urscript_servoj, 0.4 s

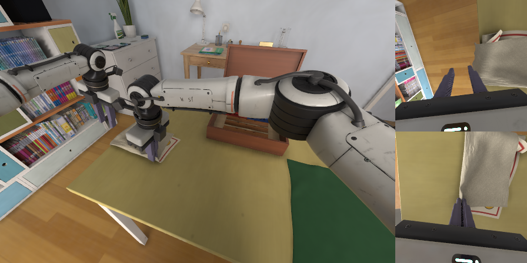R joints 96 -12 -101 61 -80 72 7, 483 157 19, 8 16 -98, 90 -43 0, 3. L joints 93 32 -92 51 78 -91 -1, 636 370 53, 9 24 -97, -33 -91 -25, 40. Torso joints 215. Base. Head 0 42. Camera 154 0 431, 74 0 -67, 0 -100 0
servoj([1.6836, -0.2025, -1.7630, 1.0625, -1.3916, 1.2633, 0.1144]) # right
rq_move(250) # right
servoj([1.6303, 0.5534, -1.6121, 0.8848, 1.3602, -1.5902, -0.0236]) # left
rq_move(175) # left
set_torso([0.215])
set_base([0.000, 0.000, 0.0000])
set_head([-0.0007, 0.7313])

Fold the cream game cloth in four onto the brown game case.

servoj([1.6999, -0.1430, -1.7602, 1.1685, -1.3915, 1.2589, 0.1520]) # right
rq_move(255) # right
servoj([1.6780, 0.5508, -1.5922, 0.9064, 1.3672, -1.6569, -0.0312]) # left
set_base([0.000, 0.000, 0.0003])
